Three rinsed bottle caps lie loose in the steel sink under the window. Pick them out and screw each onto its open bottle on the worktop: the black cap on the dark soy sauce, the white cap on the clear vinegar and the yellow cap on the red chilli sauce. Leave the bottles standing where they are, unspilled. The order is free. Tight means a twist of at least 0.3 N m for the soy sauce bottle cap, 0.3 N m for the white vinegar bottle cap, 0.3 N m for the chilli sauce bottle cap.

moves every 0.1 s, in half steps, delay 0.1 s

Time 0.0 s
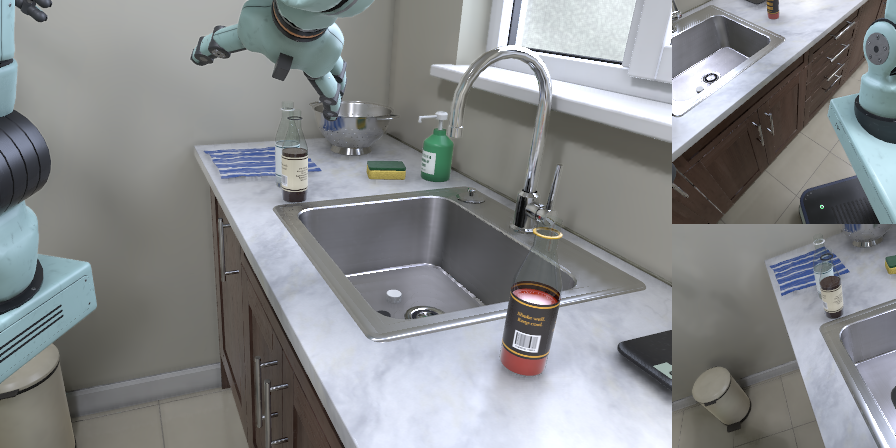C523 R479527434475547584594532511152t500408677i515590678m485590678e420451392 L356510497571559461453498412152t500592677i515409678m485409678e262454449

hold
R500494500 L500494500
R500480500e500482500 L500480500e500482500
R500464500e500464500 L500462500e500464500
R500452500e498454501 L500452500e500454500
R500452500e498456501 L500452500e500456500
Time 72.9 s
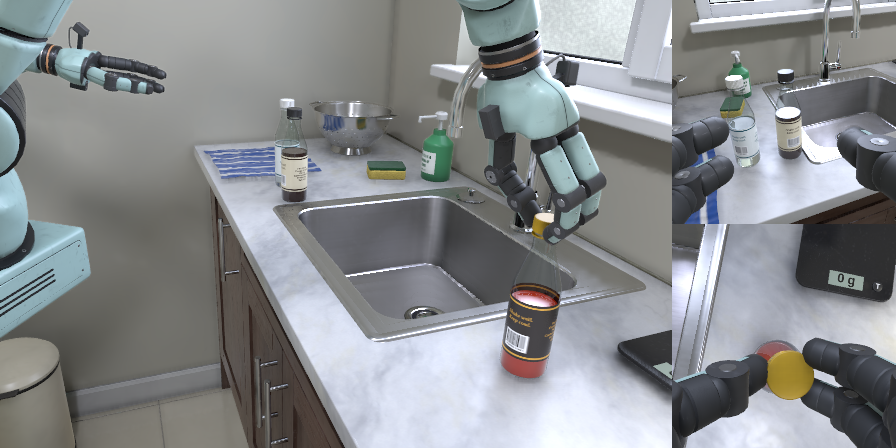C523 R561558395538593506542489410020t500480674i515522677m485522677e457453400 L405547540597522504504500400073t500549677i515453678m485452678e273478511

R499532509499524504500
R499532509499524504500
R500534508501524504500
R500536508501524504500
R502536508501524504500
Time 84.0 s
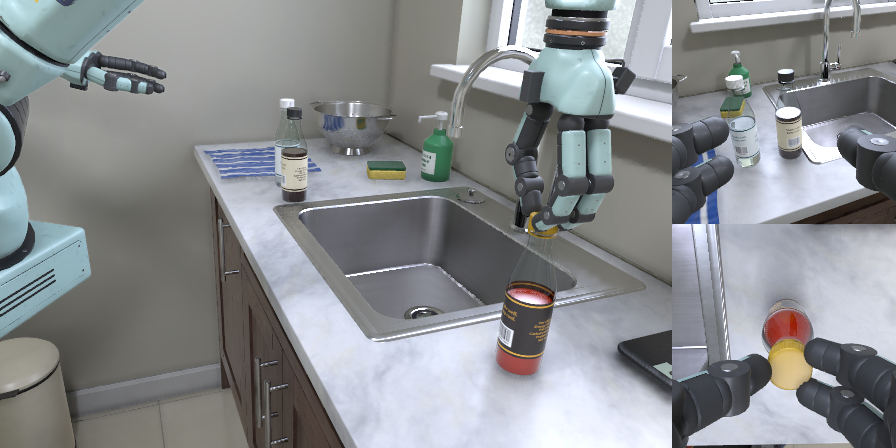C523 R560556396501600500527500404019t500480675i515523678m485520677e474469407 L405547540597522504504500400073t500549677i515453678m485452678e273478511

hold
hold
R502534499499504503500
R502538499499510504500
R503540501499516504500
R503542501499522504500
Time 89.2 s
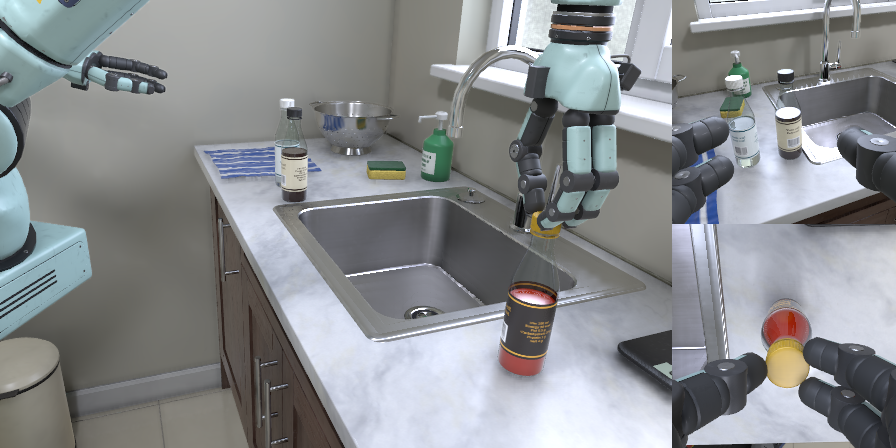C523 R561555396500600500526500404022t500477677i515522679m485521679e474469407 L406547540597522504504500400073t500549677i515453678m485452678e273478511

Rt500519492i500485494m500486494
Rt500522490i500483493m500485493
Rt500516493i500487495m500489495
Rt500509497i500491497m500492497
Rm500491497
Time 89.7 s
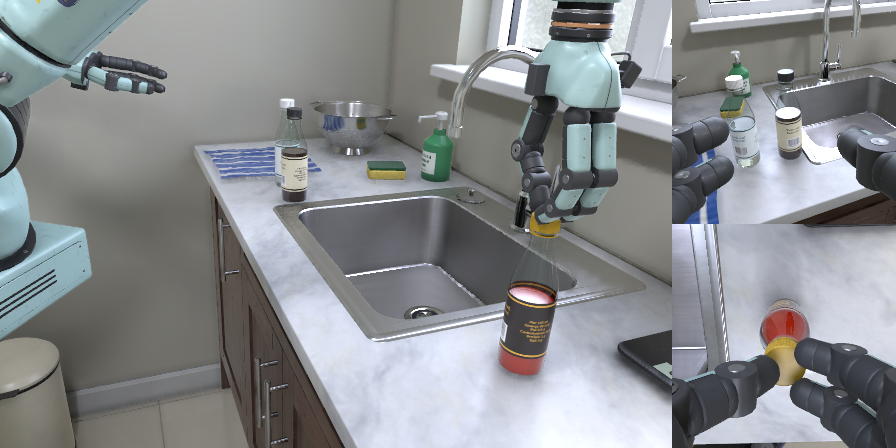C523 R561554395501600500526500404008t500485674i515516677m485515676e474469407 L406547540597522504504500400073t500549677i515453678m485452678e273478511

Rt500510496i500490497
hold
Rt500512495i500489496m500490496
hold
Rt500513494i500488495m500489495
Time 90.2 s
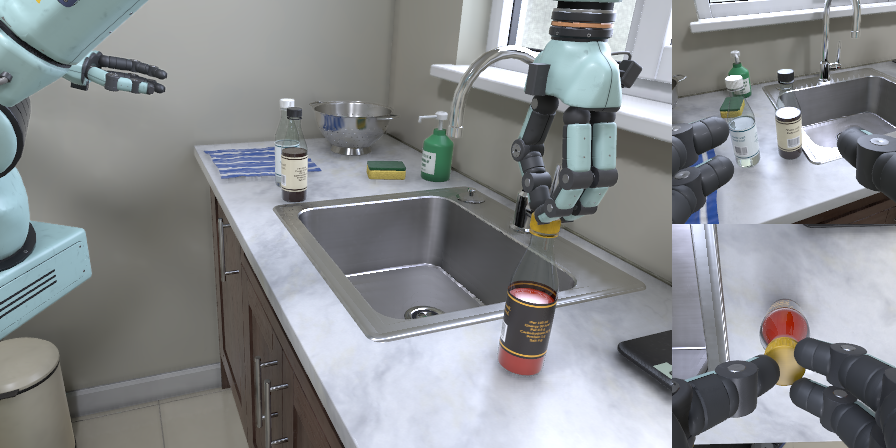C523 R561554395501600500526500404008t500486674i515516677m485515677e474469407 L406547540597522504504500400073t500549677i515453678m485452678e273478511

hold
R500508500t500515493i500487495m500487495
hold
Rt500516493i500486495m500486495
hold
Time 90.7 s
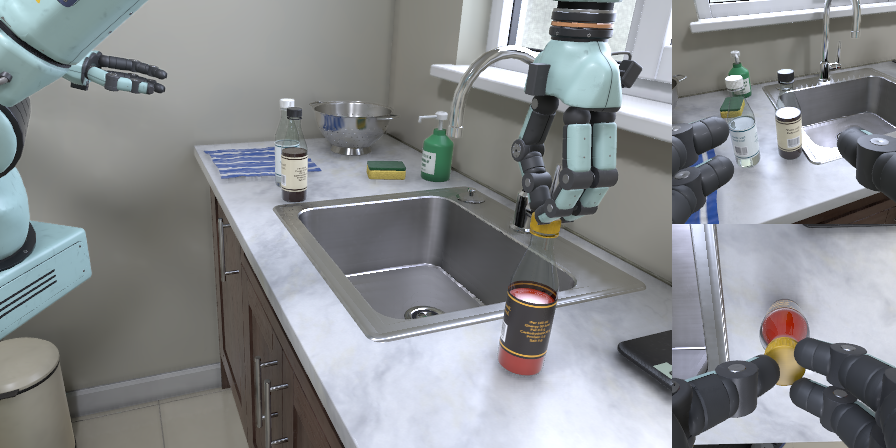C523 R561554395501600500526500404007t500486674i515516677m485515677e474469407 L406547540597522504504500400073t500549677i515453678m485452678e273478511

Rt500518492i500485494m500485494
hold
Rt500519491i500483493m500484493
R499510503
R499514503t500520490m500483493
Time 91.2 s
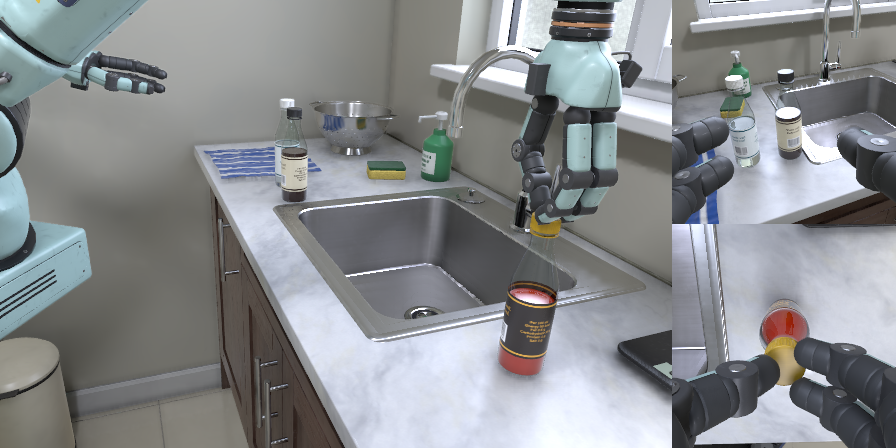C523 R561554395501600500526500404007t500486674i515516677m485515677e474469407 L406547540597522504504500400073t500549677i515453678m485452678e273478511

R501516502t500521489i500482492m500482492
R501520502
R501522502
R499524503
R501528502
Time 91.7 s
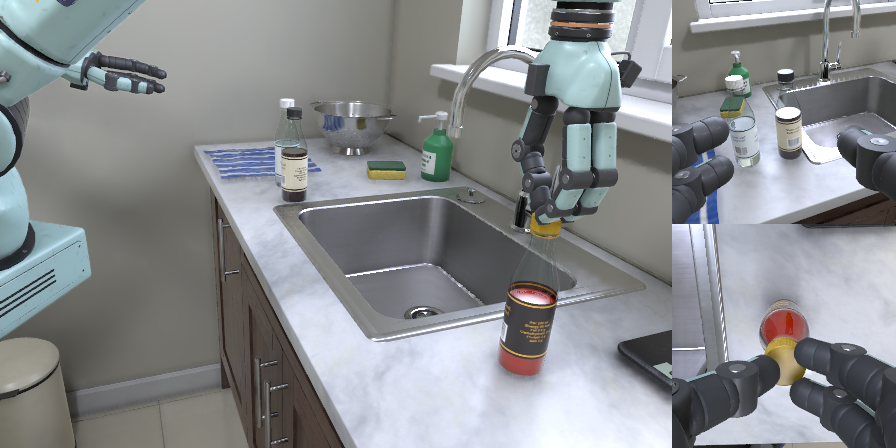C523 R561554395501600500526499404007t500486674i515516677m485515677e474469407 L406547540597522504504500400073t500549677i515453678m485452678e273478511

R501530504
R499534504501500504500
R499536504
hold
hold
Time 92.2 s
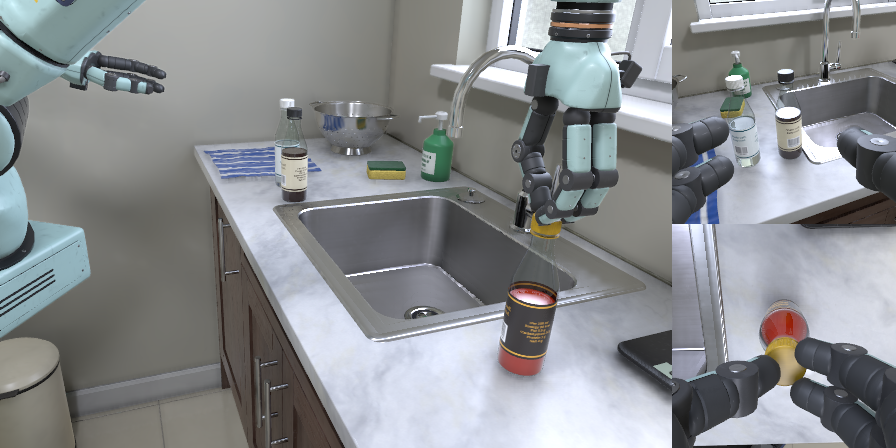C523 R561554395501600500526500404007t500486674i515517677m485516677e474469407 L405547540597522504504500400073t500549677i515453678m485452678e273478511

R501540502
R502544499499502504500
R503548501499506504500
R503550501499512504500
R503552501500520506500
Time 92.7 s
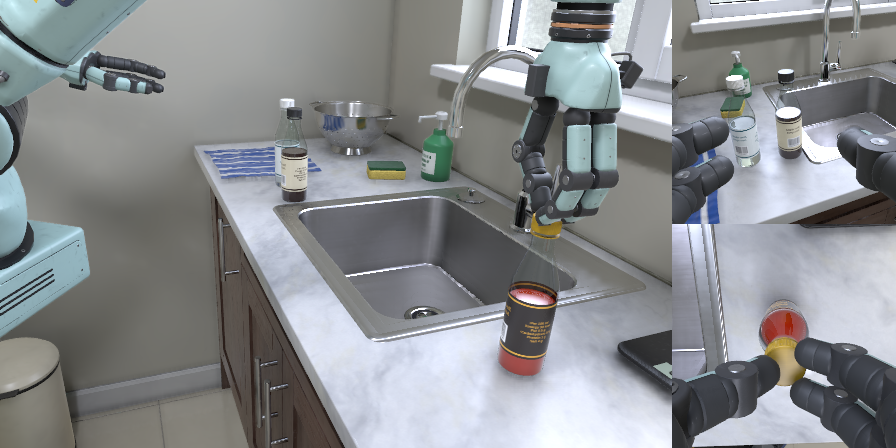C523 R561554395501600500525499403008t500486674i515516677m485516677e475470407 L405547540597522504504500400073t500549677i515453678m485452678e273478511

R503554501500526506500e513516502
R503554501499530504500
R502554499499528504500
R502554499499520504500
hold
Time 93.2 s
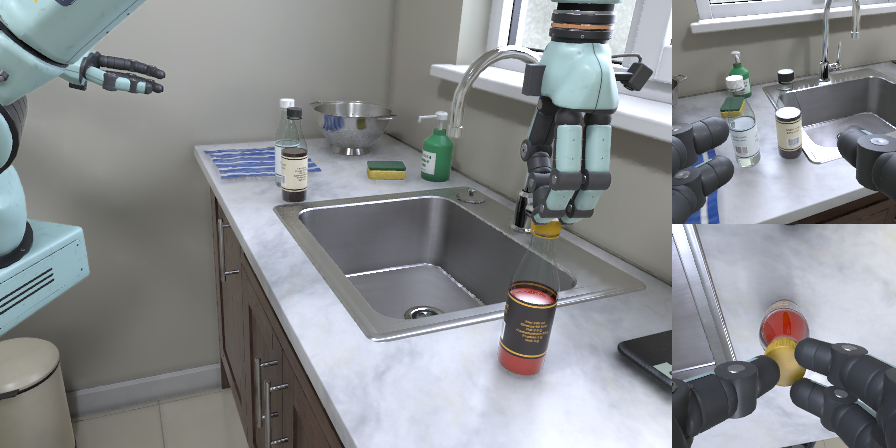C523 R561554395501600500505500400008t500486673i515516676m485515677e475470407 L405547540597522504504500400073t500549677i515453678m485452678e273478511

hold
hold
hold
hold
hold
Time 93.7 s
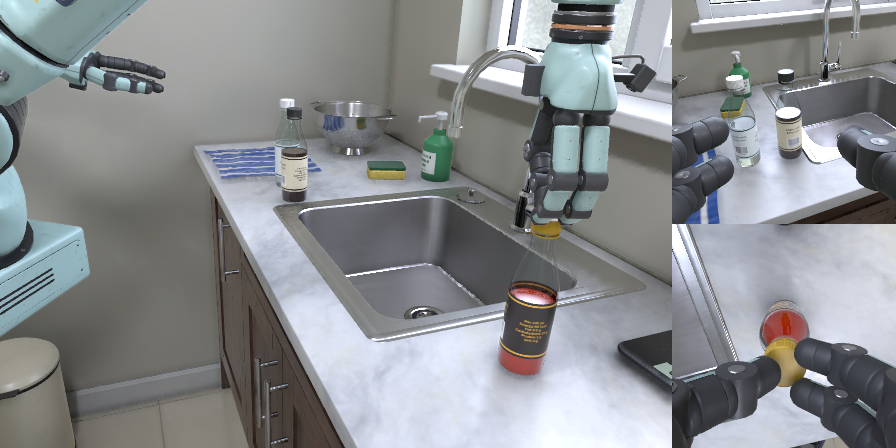C523 R561554395501600501501501400007t500486673i515516676m485515677e475470407 L405547540597522504504500400073t500549677i515453678m485452678e273478511

hold
hold
R500556500499504504500
R500558500499508504500
R500558500498514507500
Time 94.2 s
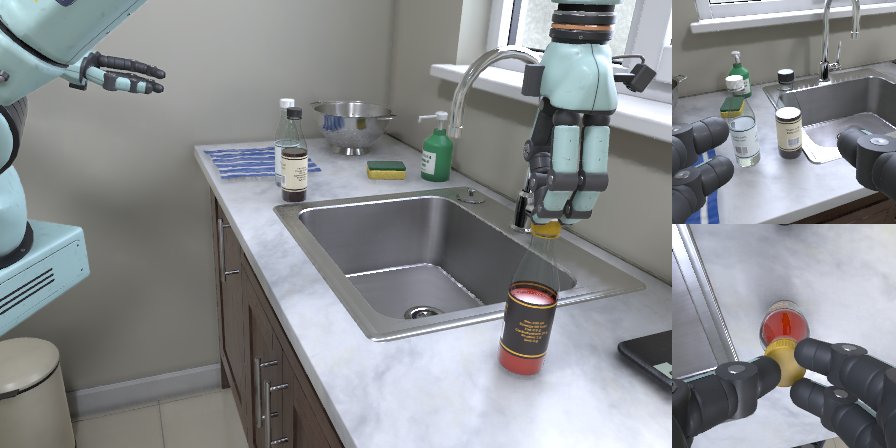C523 R561554395501600501501501400007t500486673i515516676m485515677e475470407 L405547540597522504504500400073t500549677i515453678m485452678e273477511

R500558500498516507500
R500558500497516505500
R500558500499516504500
R500558500500518506500
R501558502500518506500
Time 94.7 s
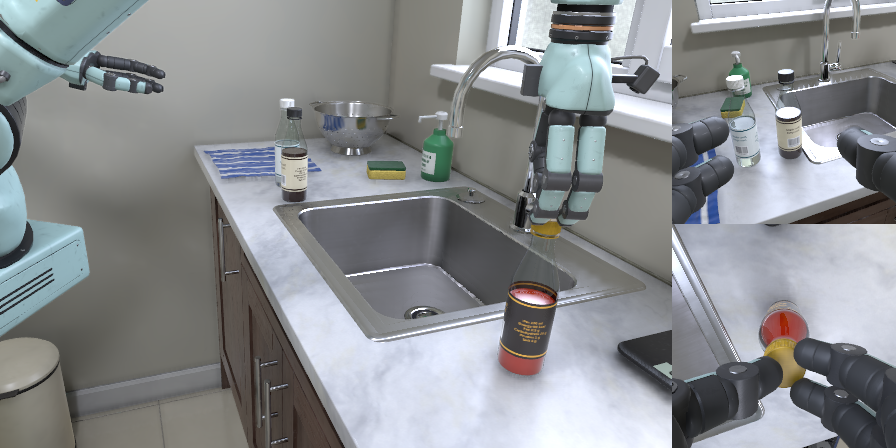C523 R561554395502600500489500401005t500488672i515516676m485516676e475470408 L405547540597522504504500400073t500549677i515453678m485452678e273477511

R501558502500516506500
R502550506499514504500t500508498i500488496m500488496
R501546510501512504500t500501502
R500544515501510504500t500498504i500492498m500491498
R502546512501508504500t500495506i500495499m500494499
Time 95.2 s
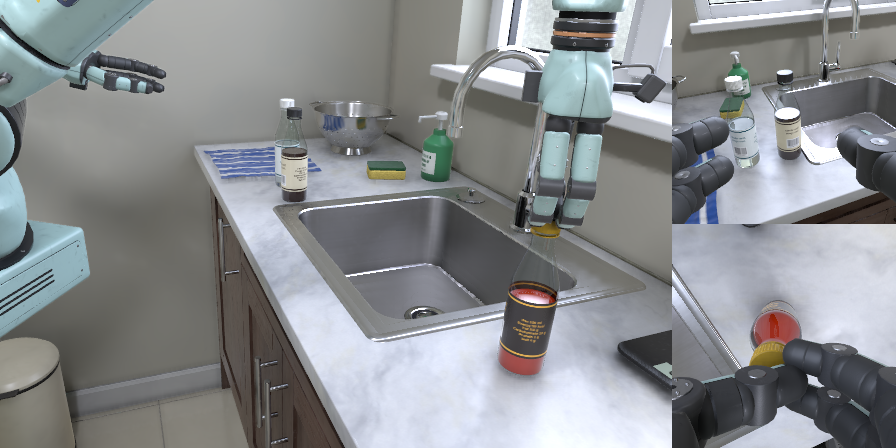C523 R561556393501600499477499403000t500503663i515508673m485509673e476471409 L405547540597522504504500400073t500549677i515453678m485452678e273477511

R502546512501508504500t500492507i500498500m500496500
Rt500491508m500496500
hold
R502546508
hold
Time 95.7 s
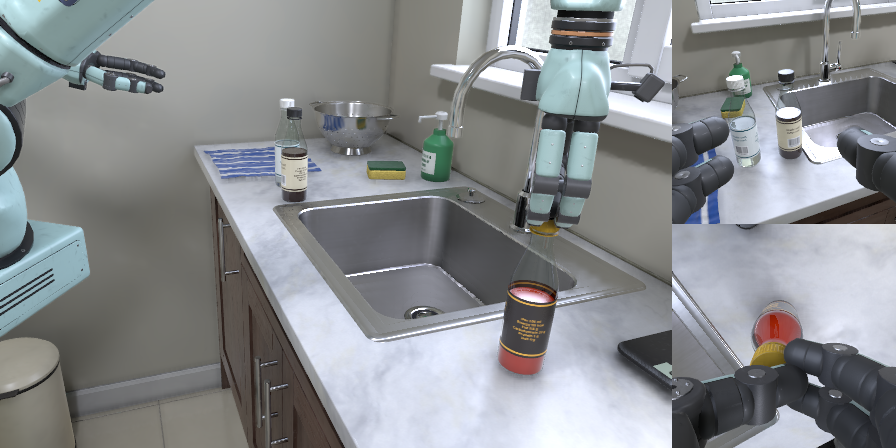C523 R561556394501600498472499404000t500504663i515509674m485511674e476471410 L405547540597522504504500400073t500549677i515453678m485452678e273477511

R500544508
R500534508
R500522508
R502512506504500501500t500485509i500502501m500501500
R498504501t500474511i500513503m500512502
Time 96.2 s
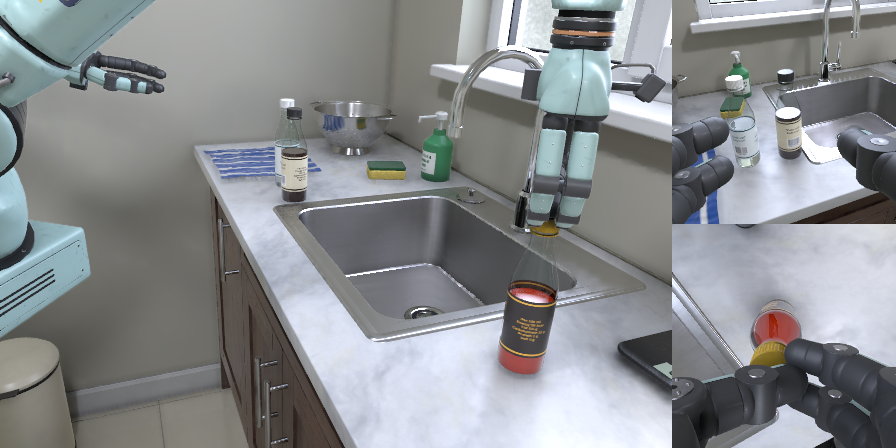C523 R561556394500600498472499404000t500503664i515509674m485511675e475471410 L405547540597522504504500400073t500549677i515453678m485452678e273478511

R496494495t500471512i500520504m500519503
R496490493t500467511i500518503m500517503
R498494494t500470507
R501498497t500476504
R501502502t500484502m500502500 L500502500
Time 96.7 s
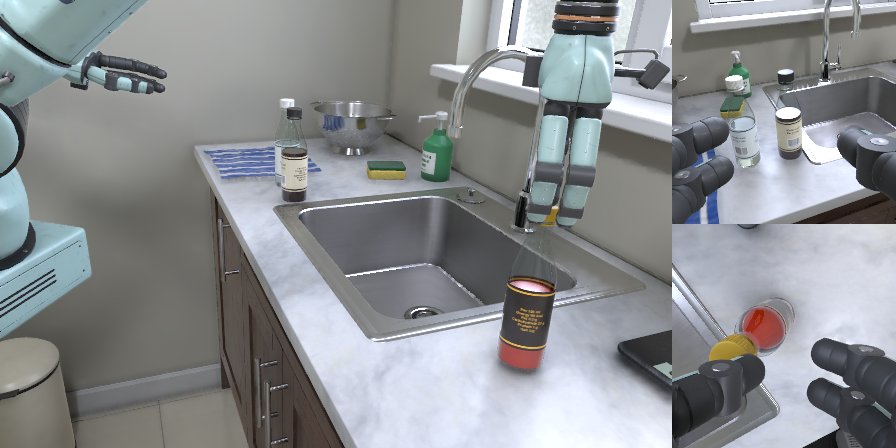C523 R561552393500600500472501404035t500471676i515529678m485529678e474469408 L406547540597522504504500400073t500549677i515453678m485452678e273477511

R502502506498498501500
R500502506498488501500t500499501
R500504506496476499500t500503501
R499504504496470499500t500506500
R499504504496470501500t500507500
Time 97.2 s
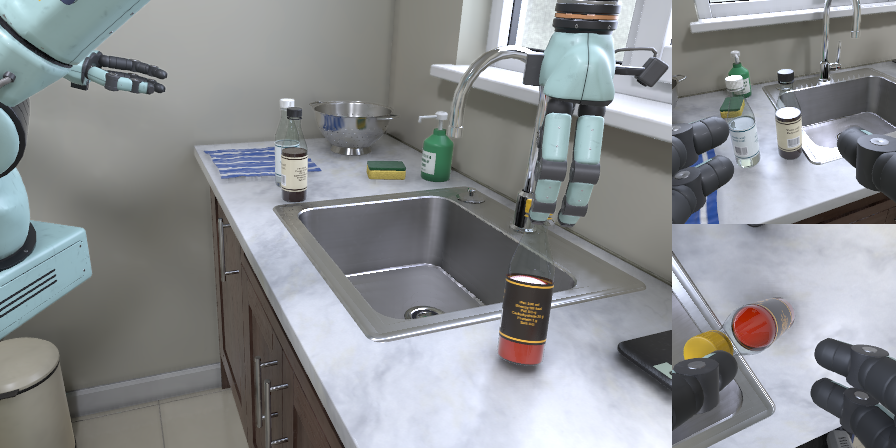C523 R561552394500600499480499402051t500456678i515530678m485531678e474469408 L406547540597522504504500400073t500549677i515453678m485452678e273477511

R502506506494470502500t500508499
R502508506494470500500t500507499
R499508504494468500500t500506499
R499508504494468500500
R501508504494470502500t500502500
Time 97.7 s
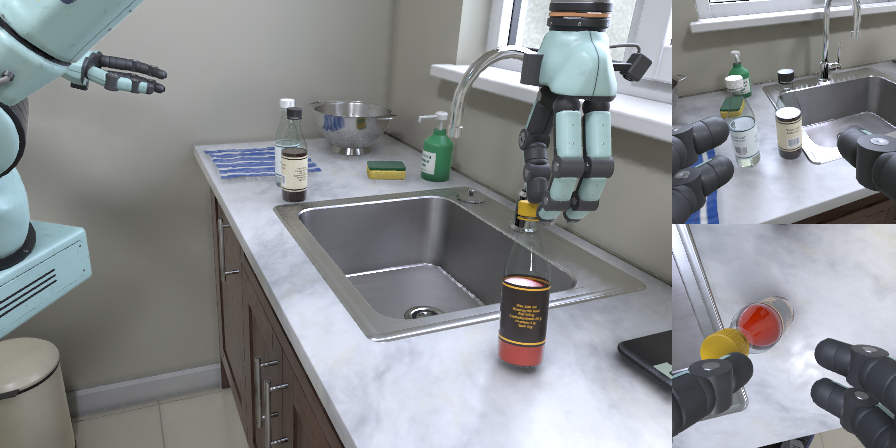C523 R561552395501600496507496400040t500468676i515530678m485531678e473468409 L406547540597522504504500400073t500549677i515453678m485452678e273477511

R501508504496472501500
R501512502496482499500t500499501
R500516500t500497501
R500518500498498501500
Rt500495502
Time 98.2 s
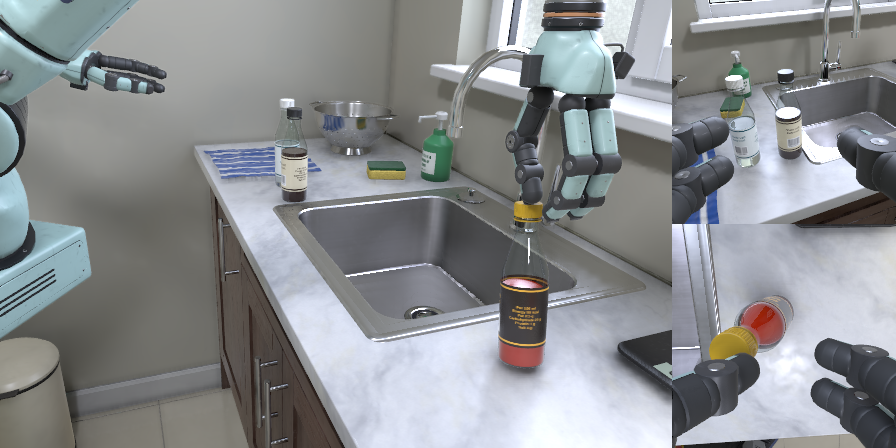C523 R561552396502600494526494404036t500472676i515530678m485531678e472467409 L405547540597522504504500400073t500549677i515453678m485452678e273477511

hold
Rt500494502
Rt500493502
R503514495
R503512491t500494502
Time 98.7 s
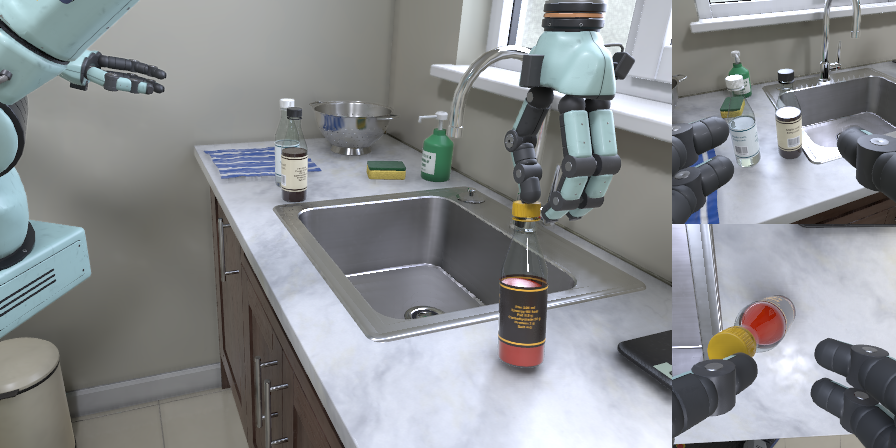C523 R561552396502600495527495404038t500469676i515530678m485531678e473468408 L405547540597522504504500400073t500549677i515453678m485452678e273477511

R504512486
R505512482t500497502
R506512479
R507512477
R507514477
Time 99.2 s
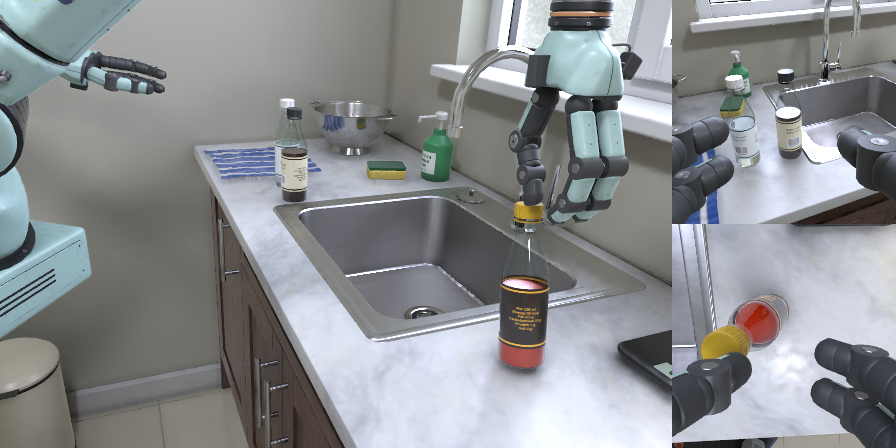C523 R561552393502600495527495404042t500466677i515530678m485531678e473468407 L406547540597522504504500400073t500549677i515453678m485452678e273477511

R505516477t500498501
R504516480t500498501
R505516484
R505514488
R504514492
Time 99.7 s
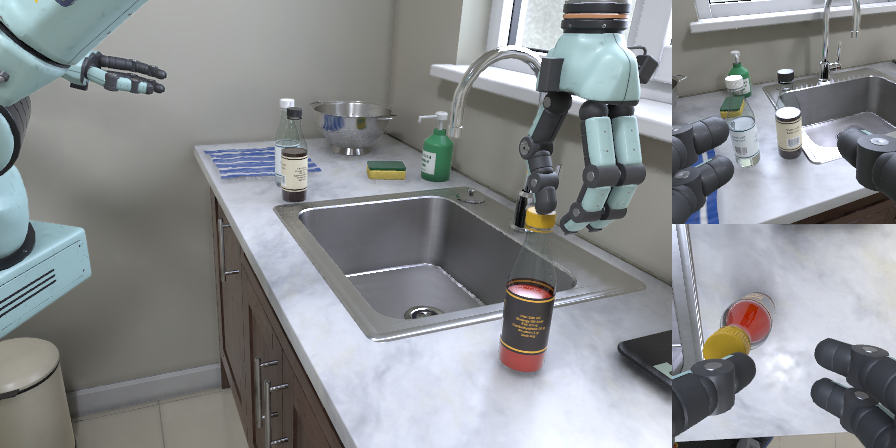C523 R563552388502600495527494404039t500469676i515530678m485531678e475470405 L406547540597522504504500400073t500549677i515453678m485452678e273477511

R503514495t500495502
R501512497
R500508500t500494502
R500504500t500493502
R500500500
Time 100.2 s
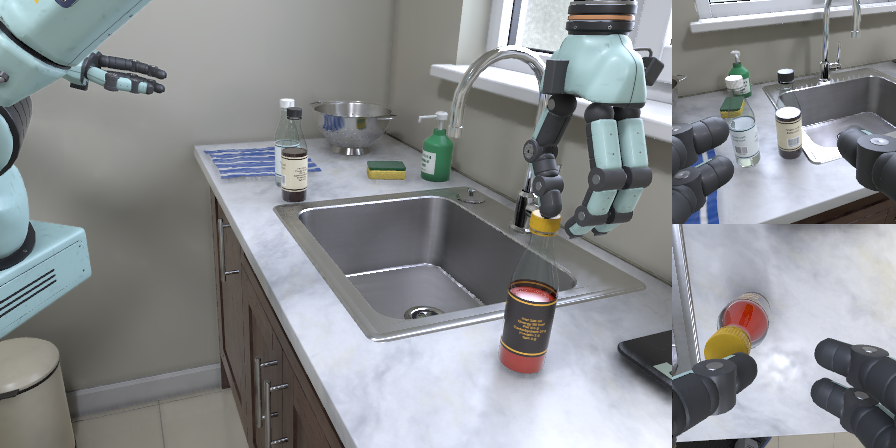C523 R563552386502600494527494404038t500470677i515530678m485531678e475470405 L406547540597522504504500400073t500549677i515453678m485452678e273477511

R500498500 L502500499
hold
Rt500498500
R500502500t500499500
Rt500500499
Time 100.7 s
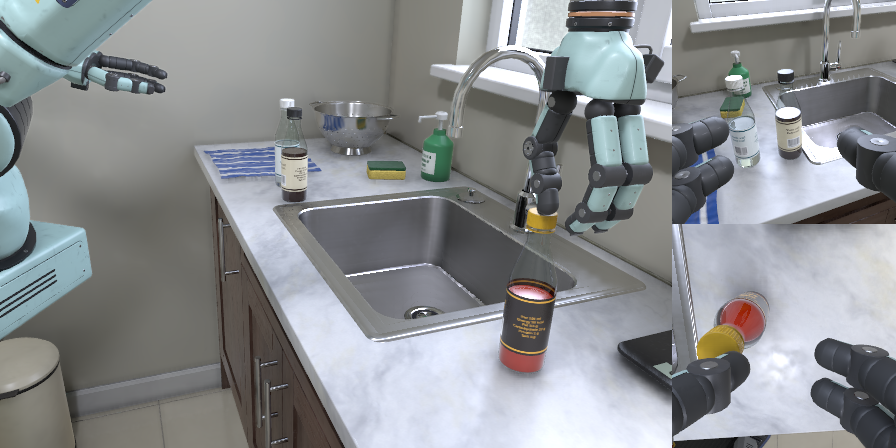C523 R563551386502600494527493404043t500464678i515530678m485531678e475470405 L406547540597522504504500400073t500549677i515453678m485452678e273477511

Rt500501499
R501500497t500501499
R503500495t500501500
R502498493t500502500
R500498494
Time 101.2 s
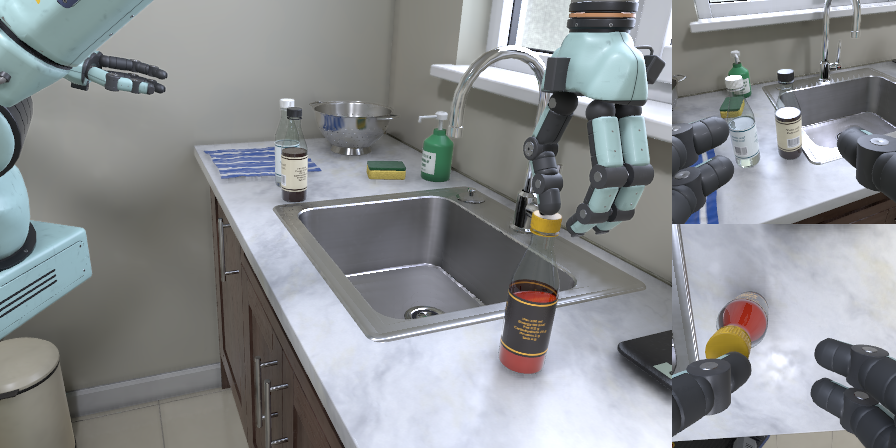C523 R563552386502600493527493404042t500466677i515530678m485531678e475470405 L406547540597522504504500400073t500549677i515453678m485452678e273477511

R501494496
R501490496
R499488498
R499488503
R499492503
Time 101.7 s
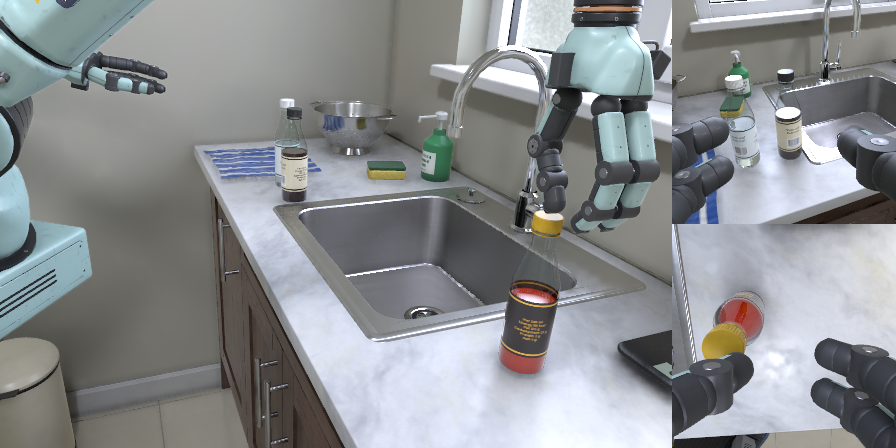C523 R563550384502600493527493404040t500467677i515530678m485531678e475470405 L406547540597522504504500400073t500549677i515453678m485452678e273477511

hold
hold
R499500509t500501500m500499500
R498500520
R496500533
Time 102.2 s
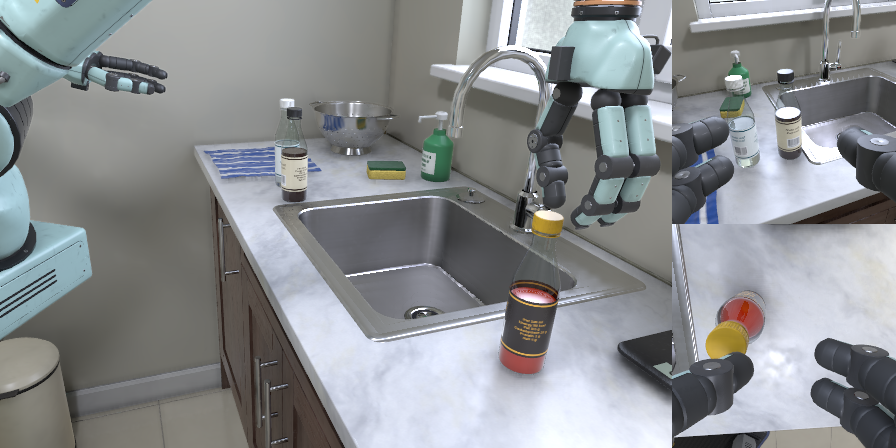C523 R563549385502600493527493404040t500468677i515530678m485531678e475470405 L406547540597522504504500400073t500549677i515453678m485452678e273477511

R494502540
R493504544
R494510542
R496518526502500499500
R499526511
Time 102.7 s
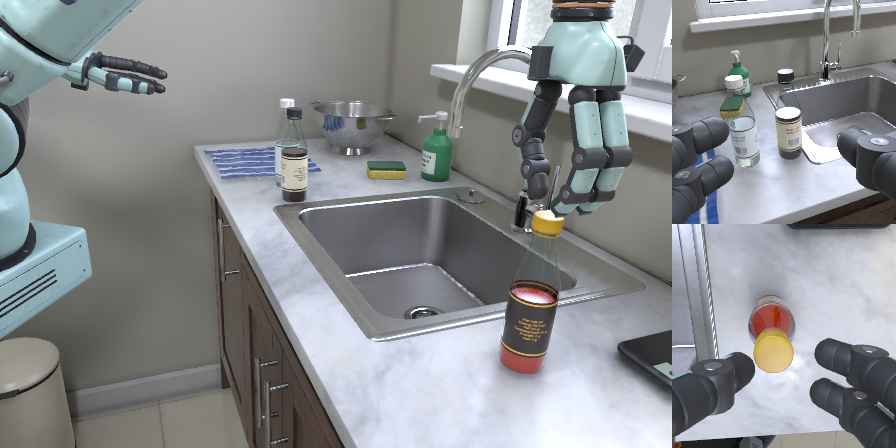C523 R562550395502600493527493404039t500468677i515530678m485530678e473468409 L406547540597522504504500400073t500549677i515453678m485452678e273477511

R500524500
R499516498
R500508500
hold
R500500500
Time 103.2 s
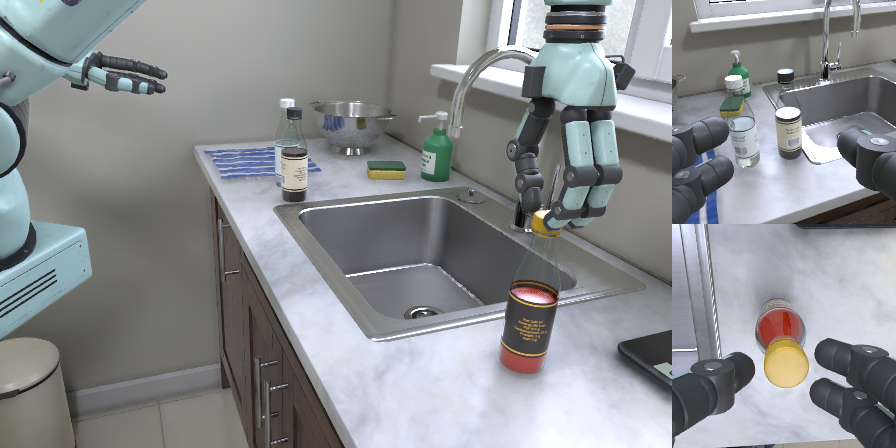C523 R562555396502600494527494404039t500468677i515530678m485530678e473469409 L406547540597522504504500400073t500549677i515453678m485452678e273477511

hold
Rt500502500i500498500m500498500
R498500501t500506500i500495500m500495500
R498500501m500495500
Rt500506500i500495500m500495500
Rt500506500i500495500m500495500
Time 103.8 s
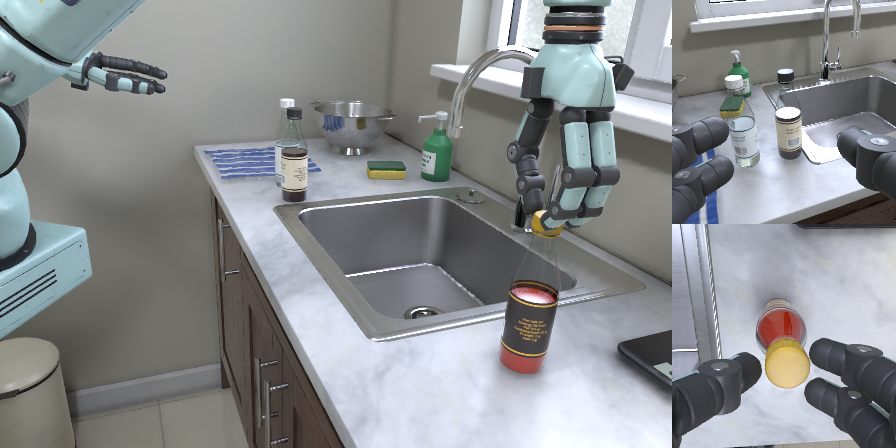C523 R562555397502600494527494404029t500474677i515526678m485525678e473469409 L406547540597522504504500400073t500549677i515453678m485452678e273477511

Rt500506500i500495500m500495500
Rt500501500i500495500m500495500
Rt500502499i500499499m500499499
Rt500512495i500492497m500492497
Rt500524490i500484494m500485494
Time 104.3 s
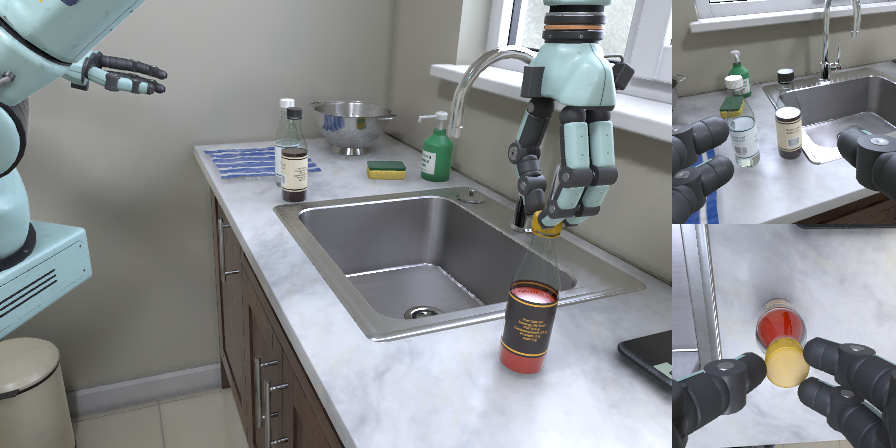C523 R562555397502600494527494404022t500477677i515523678m485521678e473469409 L406547540597522504504500400073t500549677i515453678m485452678e273477511

Rt500529486i500478491m500479491
Rt500524489i500481493m500481493
Rt500515493i500486495m500486495
Rt500515493m500485494
Rt500516493i500485494
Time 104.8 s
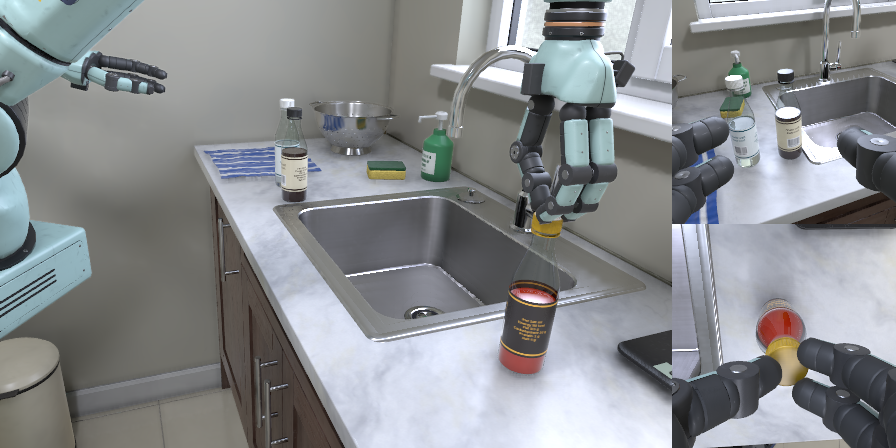C523 R562554396502600494527494404008t500487673i515518677m485517677e473468409 L406547540597522504504500400073t500549677i515453678m485452678e273477511

hold
Rt500517491i500484493m500484493
R500508500
Rt500519491i500482493m500482493
hold
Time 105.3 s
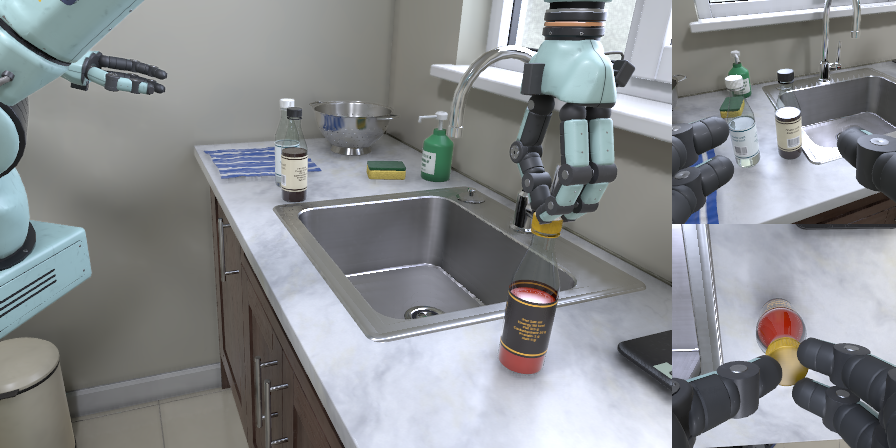C523 R562554396502600494527494404008t500487673i515518677m485517677e473468409 L406547540597522504504500400073t500549677i515453678m485452678e273478511

hold
hold
R500514500
R502518499
R502524499
R502530499
